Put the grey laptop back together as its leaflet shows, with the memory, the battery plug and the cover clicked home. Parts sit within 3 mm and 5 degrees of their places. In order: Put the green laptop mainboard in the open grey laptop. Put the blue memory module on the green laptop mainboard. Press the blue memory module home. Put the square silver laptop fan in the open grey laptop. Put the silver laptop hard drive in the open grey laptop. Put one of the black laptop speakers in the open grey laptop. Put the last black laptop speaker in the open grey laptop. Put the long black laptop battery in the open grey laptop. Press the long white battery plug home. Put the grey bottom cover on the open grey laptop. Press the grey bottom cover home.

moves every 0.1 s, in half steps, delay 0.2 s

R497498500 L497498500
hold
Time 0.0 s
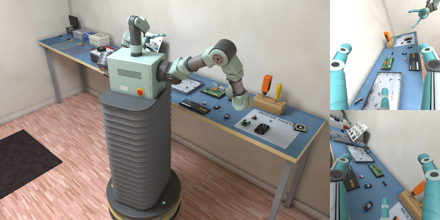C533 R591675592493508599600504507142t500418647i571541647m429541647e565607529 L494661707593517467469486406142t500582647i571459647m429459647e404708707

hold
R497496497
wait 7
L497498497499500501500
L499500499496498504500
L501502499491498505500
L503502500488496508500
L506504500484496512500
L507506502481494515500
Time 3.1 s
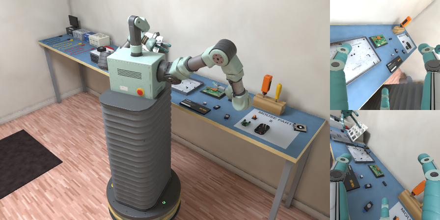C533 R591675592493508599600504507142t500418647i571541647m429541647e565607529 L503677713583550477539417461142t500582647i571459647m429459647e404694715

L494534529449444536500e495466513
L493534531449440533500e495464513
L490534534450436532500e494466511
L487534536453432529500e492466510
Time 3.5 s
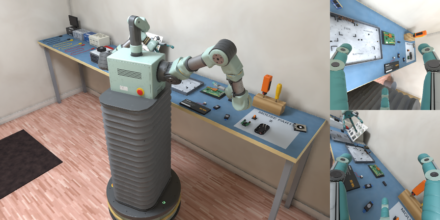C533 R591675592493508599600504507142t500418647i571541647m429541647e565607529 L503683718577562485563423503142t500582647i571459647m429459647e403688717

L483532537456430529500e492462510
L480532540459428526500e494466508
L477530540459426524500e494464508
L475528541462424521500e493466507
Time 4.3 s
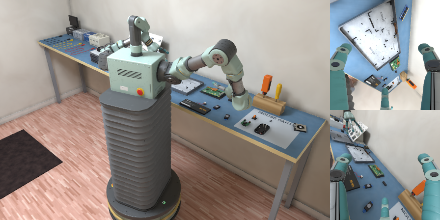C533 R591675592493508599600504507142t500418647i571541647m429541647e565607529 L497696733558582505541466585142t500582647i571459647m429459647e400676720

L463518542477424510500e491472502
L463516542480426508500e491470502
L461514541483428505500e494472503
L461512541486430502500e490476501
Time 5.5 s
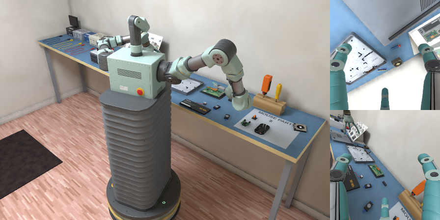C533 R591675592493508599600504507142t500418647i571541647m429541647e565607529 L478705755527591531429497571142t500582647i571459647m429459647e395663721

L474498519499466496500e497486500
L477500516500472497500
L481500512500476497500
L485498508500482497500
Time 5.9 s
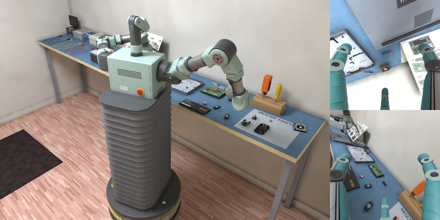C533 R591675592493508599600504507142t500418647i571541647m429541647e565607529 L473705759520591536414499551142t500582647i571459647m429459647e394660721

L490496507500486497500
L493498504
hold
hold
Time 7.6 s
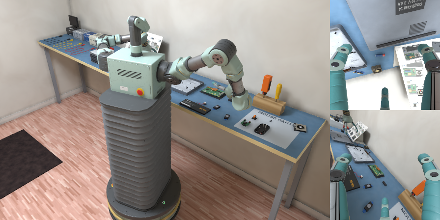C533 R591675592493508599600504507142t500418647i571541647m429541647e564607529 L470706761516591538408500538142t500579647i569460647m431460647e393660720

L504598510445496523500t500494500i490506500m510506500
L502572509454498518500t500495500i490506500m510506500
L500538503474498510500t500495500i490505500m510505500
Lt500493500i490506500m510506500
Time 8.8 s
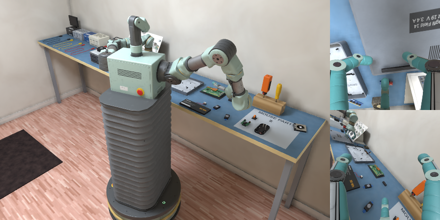C533 R591675592493508599600504507142t500418647i571541647m429541647e564607529 L471727763499600500406500535062t500547646i530483636m470483636e413665723

L497496500t500489494i494504496m506504496
Lt500484497i482511490m518511490 B500500497
Lt500501501i501500500m499500500 B500500489
Lt500502498i503498502m497498502 B501499478
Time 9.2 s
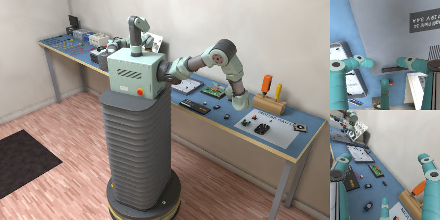C533 R591675592493508599600504507142t500418647i571541647m429541647e564607529 L471727763499600500406500535047t500532635i527484632m473484632e413665723

Lt500507497i510494505m490494505 B501498466
B501497455
B501497444
B501497435
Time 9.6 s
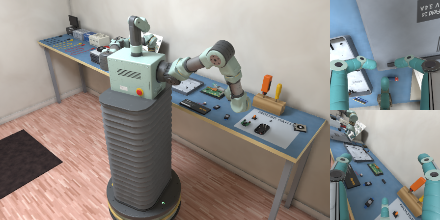C533 R591675585498508600600504502142t500418647i571541647m429541647e561607524 L479727762500600500408500540042t500530634i524486632m476486632e419665726

B501497428
B501496422
B502496417
B502496414
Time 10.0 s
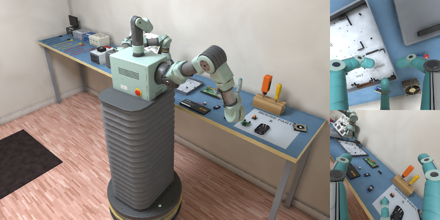C533 R588675563515508599599504485142t500418647i571541647m429541647e548607508 L508727757499600500417500555048t500532632i527484633m473484633e443665731

B502496413
B502496413
B502496415
B501496419
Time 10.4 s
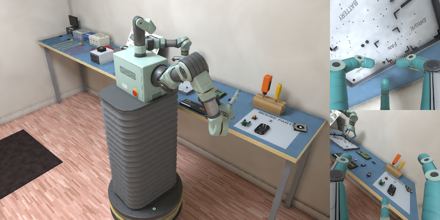C533 R577675535538508592592504462142t500418647i571541647m429541647e526607491 L545727742499600500432500573048t500532632i527484633m473484633e475665732

B501496425
B501497431
B502497439
B501498449
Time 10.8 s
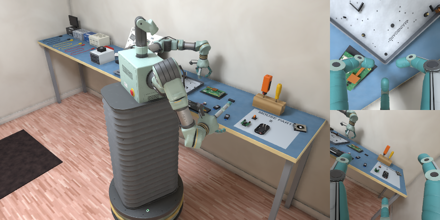C533 R561675511557508582582504442142t500418647i571541647m429541647e501607479 L576727719499600500450500586048t500532632i527484633m473484633e506665725

B501498460
B500499471
B501499482
hold
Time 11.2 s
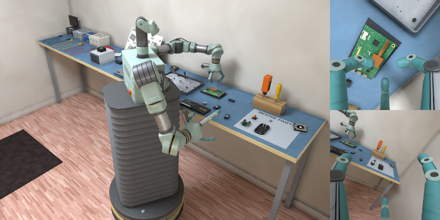C533 R548675497569508572572504431142t500418647i571541647m429541647e484607475 L593727701499600500463499593048t500532632i527484633m473484633e525665717

hold
hold
hold
hold
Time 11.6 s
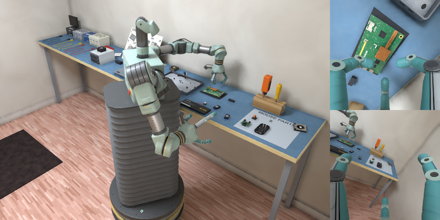C533 R545675494571508570570504429142t500418647i571541647m429541647e480607474 L597727697499600500466499594048t500532632i527484633m473484633e529665715

L496508498
L493522498
L493546498
L493558498
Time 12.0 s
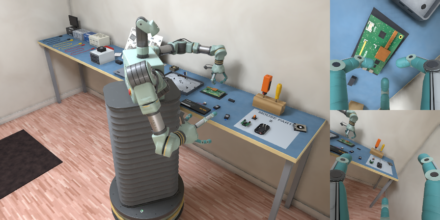C533 R545675495571508570570504429142t500418647i571541647m429541647e480607474 L596727697500600500466500594048t500532632i527484633m473484633e529665715

L493562498
L494554497
L496536498
L497522500
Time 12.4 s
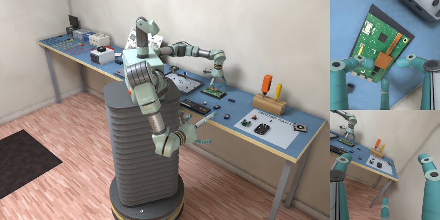C533 R545675495571508570570504429142t500418647i571541647m429541647e480607474 L596737697499600500466500594048t500532632i527484633m473484633e528671715

hold
hold
hold
Lt500495500i496502500m504502500
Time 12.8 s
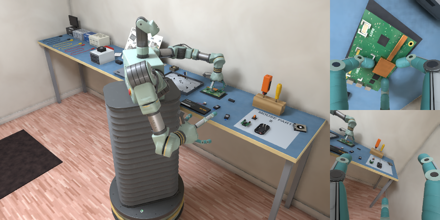C533 R545675495571508570570504429142t500418647i571541647m429541647e480607474 L595742696500600500466500594047t500532632i527484632m473484632e528674714

hold
Lt500501500i496502500m504502500
Li496502500m504502500
Li501500500m504502500
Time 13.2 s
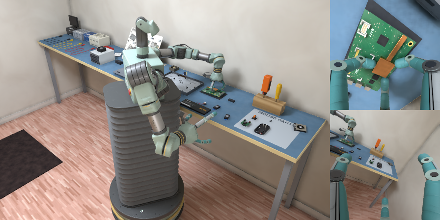C533 R545675495571508570570504429142t500418647i571541647m429541647e480607474 L595742697500600500466500594042t500530633i525486632m476486632e528674714

Lt500498500i497502499m503502499
Lt500492498i490505495m509505495
Lt500487495i483509490m515509490
L496498501t500487494i483510489m516509489
L496494501499498499500m515510490
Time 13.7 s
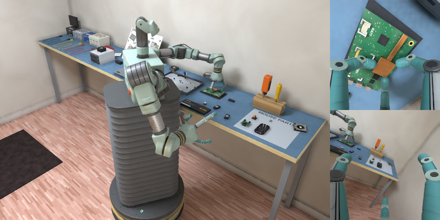C533 R545675494571508570570504429142t500418647i571541647m429541647e480607474 L596742696500600500466500594039t500531632i523487632m479487632e528674714

L497484503
L497470503
L499456501t500490495i487509491m514507491
L497446500t500492497i490507494m511505494
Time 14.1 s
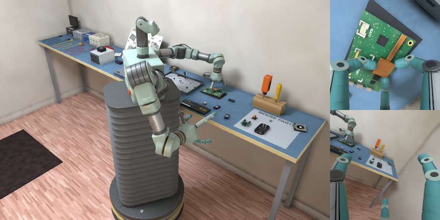C533 R545675495571508570570504429142t500418647i571541647m429541647e480607474 L595742696500600500466500594037t500530632i522487631m479488631e528674715

L497448500t500491496i488508493m513506493
L497456500t500489495i486509491m515507491
L497470500t500488494i485510490m516508490
hold
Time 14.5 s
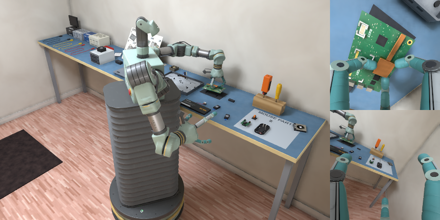C533 R545675495571508570570504429142t500418647i571541647m429541647e480607474 L595734696500600500465500594037t500530632i522487632m479488632e528669716

hold
hold
L487492509
L475486520500502500500
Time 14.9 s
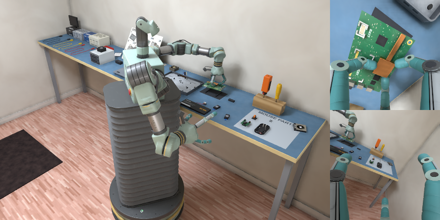C533 R545675495571508570570504429142t500418647i571541647m429541647e480607474 L595731696500600500465500594037t500530632i522487632m479488631e528667716

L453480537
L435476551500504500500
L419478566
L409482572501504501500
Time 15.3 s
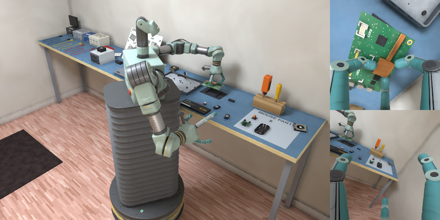C533 R545675495571508570570504429142t500418647i571541647m429541647e480607474 L592729699500600500466500594037t500530632i522487632m479488631e524666720

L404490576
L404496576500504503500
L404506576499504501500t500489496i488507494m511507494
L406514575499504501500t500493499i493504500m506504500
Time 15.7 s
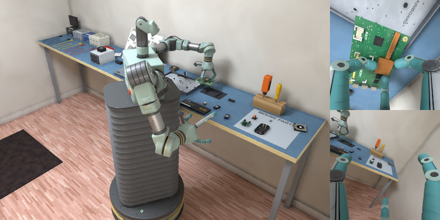C533 R545675495571508570570504429142t500418647i571541647m429541647e480607474 L578726711500600501468499595022t500524630i515491628m487491627e510664731

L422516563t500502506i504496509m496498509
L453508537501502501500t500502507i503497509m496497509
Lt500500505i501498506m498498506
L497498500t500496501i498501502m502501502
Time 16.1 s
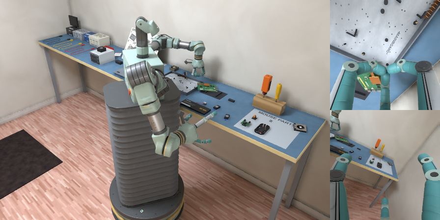C533 R545675495571508570570504429142t500418647i571541647m429541647e480607474 L562728724499600500470500595004t500514628i508497627m493497626e493664739

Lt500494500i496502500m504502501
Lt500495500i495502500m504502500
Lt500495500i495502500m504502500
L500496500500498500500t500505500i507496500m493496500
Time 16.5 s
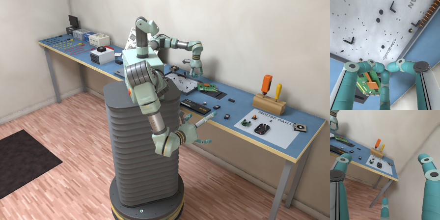C533 R545675495571508570570504429142t500418647i571541647m429541647e480607474 L560729726499600501470499596005t500513632i508496633m492495633e492664740

L510494493503490500500t500515501i515491499m486491499
L523490484504478502500t500521500i520488499m480488499
L541486471508462503500t500516500
L557484462511450506500
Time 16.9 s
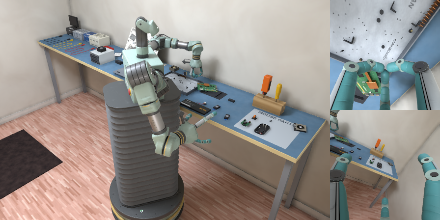C533 R545675495571508570570504429142t500418647i571541647m429541647e480607474 L560729726499600501469498595013t500516633i512493633m488493633e492664739

L569488454514440506500
L573494452514436506500
L570502452514436506500
L564506458513442505500
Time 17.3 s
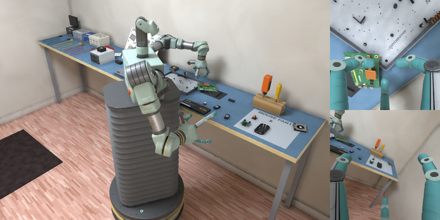C533 R545675495571508570570504429142t500418647i571541647m429541647e480607474 L569727720495600506445492583047t500532633i527485633m473484632e504664734

L550508465510454505500
L534506477508468503500
hold
hold
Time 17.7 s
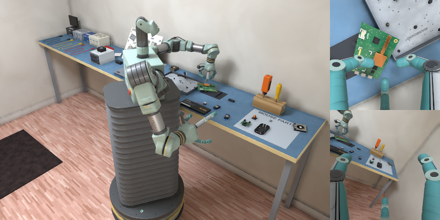C533 R545675495571508570570504429142t500418647i571541647m429541647e480607474 L581728712488599511420484558048t500532633i527484633m473484632e520665724

L499498501
L499498501499500499500
hold
hold
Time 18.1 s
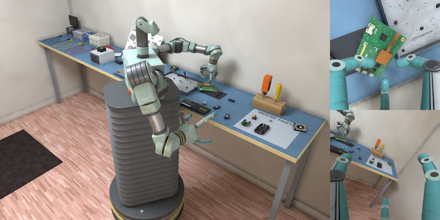C533 R545675495571508570570504429142t500418647i571541647m429541647e480607474 L583728711486598512416482551048t500532633i527484633m473484632e523665721

L494506503
L491518505
L488534508501500499500
L488546511
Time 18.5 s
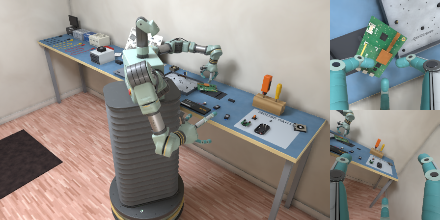C533 R545675495571508570570504429142t500418647i571541647m429541647e480607474 L583728711486598511416482551048t500532633i527484633m473484632e523665721

L488548508
L491542505
L496528501
L499516501
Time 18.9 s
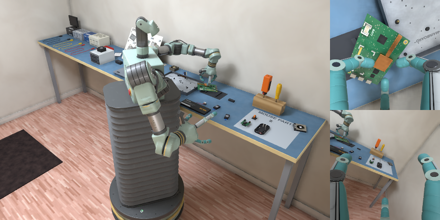C533 R545675495571508570570504429142t500418647i571541647m429541647e480607474 L581736712487598512416482551048t500532633i527484633m473484632e521670722

hold
L497504503
L497504503i501498502
hold
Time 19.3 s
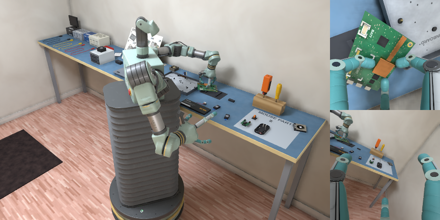C533 R545675494571508570570504429142t500418647i571541647m429541647e480607474 L581739712487598512416483551047t500532633i527486631m473484632e521672722

Li501497502
L497502503501498501500i502497503
L499498501503494500500
L501496501503492500500i502496503
L501500501501492499500i502496503
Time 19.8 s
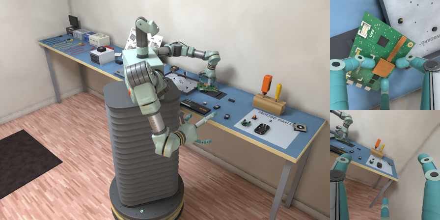C533 R545675494571508570570504429142t500418647i571541647m429541647e480607474 L581739712487598512416483551047t500532633i527486631m473484632e521672722

L499504501501496499500i501498501
Li500501500
L496502501i499500500
Li500501500
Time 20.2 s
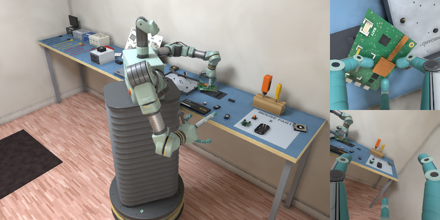C533 R545675495571508570570504429142t500418647i571541647m429541647e480607474 L582739712487598512414482547048t500532633i528483633m473484632e522672721

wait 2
Lt500496500i496503500m504503500
hold
Lt500501500
L499500501i496502500m504502500
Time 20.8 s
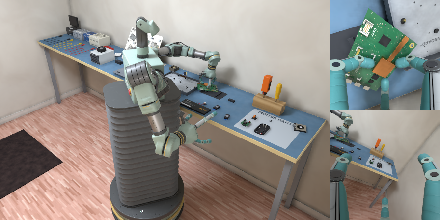C533 R545675495571508570570504429142t500418647i571541647m429541647e480607474 L581740712487598512414482547044t500530633i526485632m474485632e521673721

Lt500496499i498501499m503501499
Lt500489496i491505495m509505495
Lt500484494i485508491m515509491
Lt500485493i483510489m517510489
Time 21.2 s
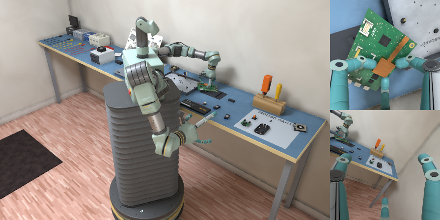C533 R545675495571508570570504429142t500418647i571541647m429541647e480607474 L582740712487598512414482547040t500530633i524487632m477487632e521673721

hold
L500494500
L499486499497500497500
L499474499493500493500
L497460500488498487500
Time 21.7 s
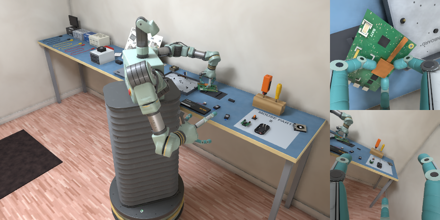C533 R545675495571508570570504429142t500418647i571541647m429541647e480607474 L582740712486598513414482547038t500527632i523486631m477487632e521673721

L496452504484498482500
L494452503482498481500
L493460504485498484500
L496474501491500490500
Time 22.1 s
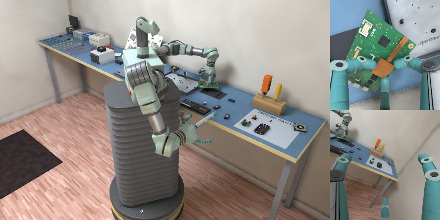C533 R545675495571508570570504429142t500418647i571541647m429541647e480607474 L582734712494600506412492548038t500527632i523486631m477487632e518671725

hold
hold
L499496501499500499500
L497496500
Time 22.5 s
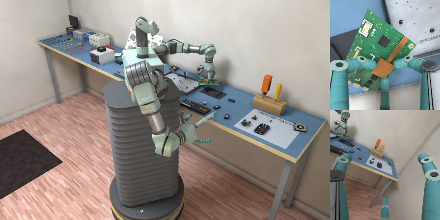C533 R545675495571508570570504429142t500418647i571541647m429541647e480607474 L582730712500600500412500548038t500527632i523486631m478487632e513670728

Li483510490m517509490
hold
L491494505500504500500
L481488512500510500500
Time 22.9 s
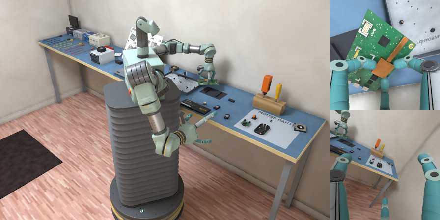C533 R545675495571508570570504429142t500418647i571541647m429541647e480607474 L582730712500600500412501548038t500527632i523486632m478486632e513671728

L462482527500524500500
L440478541500538500500
L418482556500552500500
L404490563501562501500i482509489m517509490
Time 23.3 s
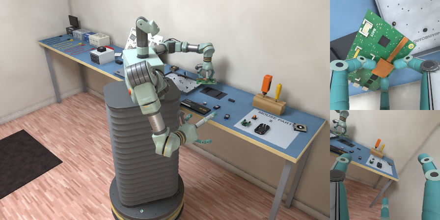C533 R545675495571508570570504429142t500418647i571541647m429541647e480607474 L578728714500600500416500555038t500527632i523486632m478486632e510670730

L401506566500564503500
L406518564500562503500
L423526552499552501500
L443526538500538500500
